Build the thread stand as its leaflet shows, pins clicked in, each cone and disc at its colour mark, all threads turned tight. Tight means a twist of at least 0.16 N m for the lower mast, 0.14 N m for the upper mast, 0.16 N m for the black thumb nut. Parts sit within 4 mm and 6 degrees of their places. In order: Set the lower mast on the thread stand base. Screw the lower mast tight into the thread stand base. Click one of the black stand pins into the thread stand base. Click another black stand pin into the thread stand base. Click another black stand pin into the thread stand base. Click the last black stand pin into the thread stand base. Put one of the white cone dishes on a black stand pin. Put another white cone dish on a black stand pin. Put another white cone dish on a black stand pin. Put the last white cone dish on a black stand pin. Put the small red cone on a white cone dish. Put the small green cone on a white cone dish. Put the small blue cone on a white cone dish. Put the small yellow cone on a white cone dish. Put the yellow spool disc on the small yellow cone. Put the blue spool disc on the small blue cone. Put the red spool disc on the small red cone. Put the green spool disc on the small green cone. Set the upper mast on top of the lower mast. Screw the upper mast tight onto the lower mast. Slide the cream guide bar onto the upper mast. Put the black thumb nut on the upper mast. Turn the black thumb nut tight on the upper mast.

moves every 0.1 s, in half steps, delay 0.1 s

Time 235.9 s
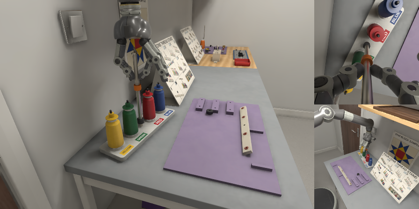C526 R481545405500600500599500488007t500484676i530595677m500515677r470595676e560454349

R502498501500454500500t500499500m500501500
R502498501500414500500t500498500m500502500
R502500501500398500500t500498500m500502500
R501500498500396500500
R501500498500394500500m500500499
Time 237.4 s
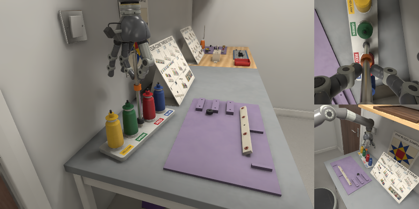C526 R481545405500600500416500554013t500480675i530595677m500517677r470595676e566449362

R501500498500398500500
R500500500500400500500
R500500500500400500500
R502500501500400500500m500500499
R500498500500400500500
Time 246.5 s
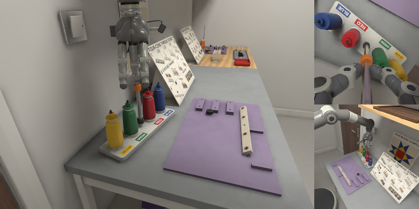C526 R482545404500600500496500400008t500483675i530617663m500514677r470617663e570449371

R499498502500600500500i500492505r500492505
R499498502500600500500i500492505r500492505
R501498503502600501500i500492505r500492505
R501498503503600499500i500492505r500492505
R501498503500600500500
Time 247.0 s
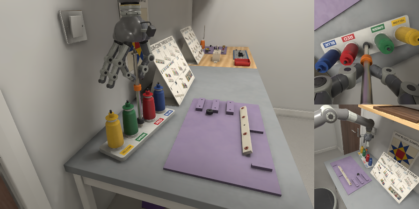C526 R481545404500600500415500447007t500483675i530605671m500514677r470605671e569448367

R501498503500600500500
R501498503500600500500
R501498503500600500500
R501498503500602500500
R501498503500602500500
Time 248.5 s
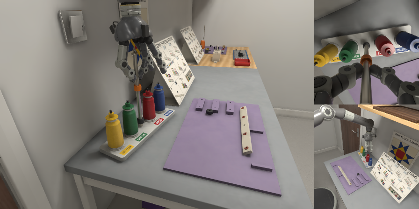C526 R482545405500600500577500564007t500483675i530600675m500514677r470599675e562452352

R500498500500604500500
R500498500500588500500
R500498500500548500500
hold
hold
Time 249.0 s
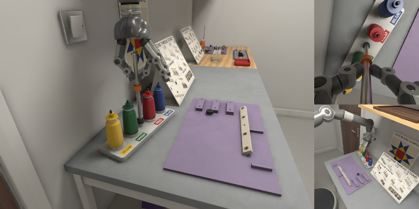C526 R482545405500600500599500488007t500483675i530600675m500514677r470599675e560454349

Rt500515494m500477490
R500498500500490500500t500506497m500490496
R502498501500454500500t500499500m500501500
R502500501500416500500t500498500m500502500
R500500500500398500500t500498500m500502500
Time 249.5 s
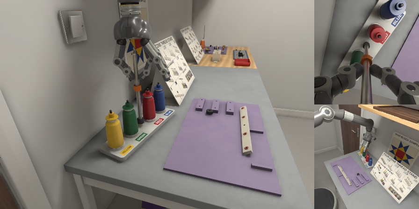C526 R482545405500600500600500503009t500482675i530600675m500515678r470599675e560454349

R500500500500394500500
R500500500500394500500t500499500
R502500501500396500500
R500500500498394499500
R500500500498394499500
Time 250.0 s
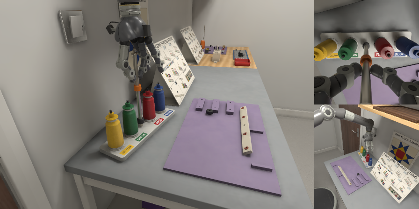C526 R481545405500600501551499586014t500480675i530600675m500517678r470599675e563451354

R500500500500396500500
R500498500500396500500i500505497m500502500r500505497
R500498500500394500500t500501500i500506497r500506497
R502500501500394500500t500500501i500514491r500514491
R502500501498396499500t500499500i500512492r500512492
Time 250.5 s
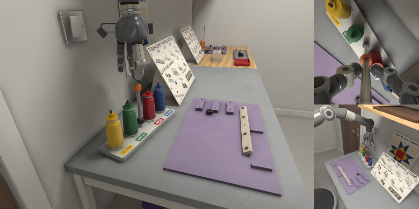C526 R481545405500600501453500588015t500479675i530603673m500518678r470603673e565449360

R501500498498396499500t500499500
R500500500500396500500i500508494r500508494
R500500500500398500500i500508494m500501500r500508493
R500500500500400500500i500508493r500508493
R500500500500400500500i500506495r500506495
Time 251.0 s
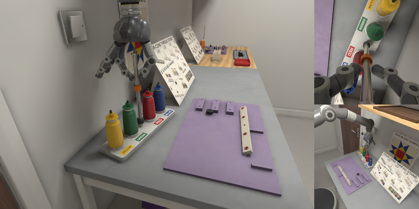C526 R481545405500600500400500508016t500479676i530618663m500519678r470618663e568448365

R500500500500400500500r500504497
R501500498500398500500i500505496
R502500501500400500500i500503497r500501499
R500500500500400500500
R500500500500400500500i500502498
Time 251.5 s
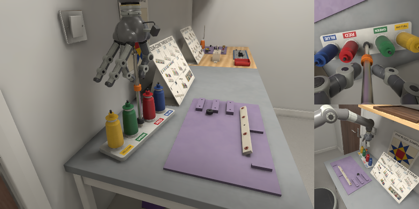C526 R482545405500600500438500422017t500479676i530623658m500519678r470624657e570448369

R500500500500400500500
R502500501500400500500
R500500500500416500500
R500500500500456500500
hold
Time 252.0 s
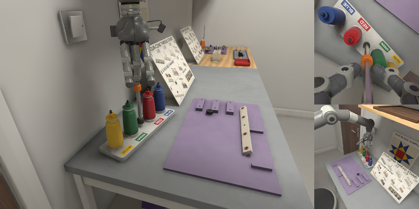C526 R482545405500600500525500403017t500479676i530623659m500519678r470624657e571449373

hold
Rt500502500i500502498m500498500
Rt500505500m500495500
R500500500500502500500
Rt500505500m500495500
R500500500500502500500t500501500m500498499
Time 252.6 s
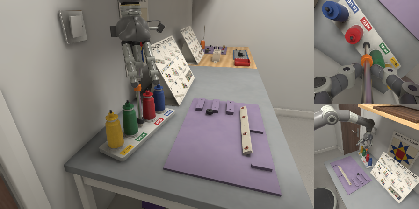C526 R482545405500600500529500404012t500482676i530622660m500517678r470624657e571449373

R500500500500510500500t500506497i500501499m500488495r500497503
R500500500501546498500t500513494i500497502m500478490r500493506
R500500500501582498500t500518492i500494505m500471486r500493506
R500498500500598500500t500517492i500492506m500473486r500492506
R500498500500600500500t500518492i500494504m500473486r500492506
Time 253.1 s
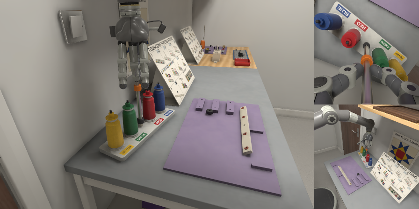C526 R482546405501600500496500400007t500484675i530616664m500514678r470619661e570450372

R499498502502600501500i500496503r500492506
R499498502502600501500i500499501r500492505
R500498500500600500500r500492505
R499498502500600500500r500492505
R499498502500602500500r500492505
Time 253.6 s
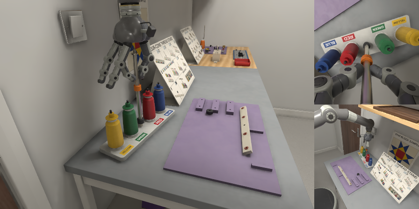C526 R481546404500600500415500447007t500484675i530608670m500514677r470608670e569449368

R501498503500600500500i500499500r500492504
R501498503500600500500
R501498503500600500500
R501498503500600500500i500495503m500473487r500496502
R501498503500602500500i500493504
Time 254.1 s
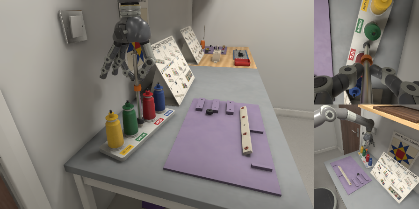C526 R481546404500600500409500540007t500484675i530607670m500514677r470598675e567449363

R501498503501604498500
R501498503501606498500
R502498501502606501500i500497501
R502498501502604501500
R502498501500606500500i500497501
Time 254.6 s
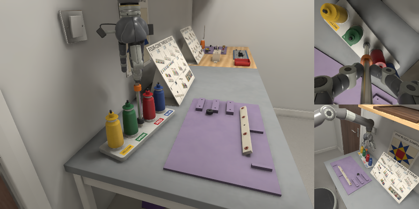C526 R481546405500600500485500599007t500484675i530600674m500514677r470594677e564450358

R501498503500606500500i500496501
R502498501500604500500
R502498501500604500500
R502498501500606500500
R502498501500606500500
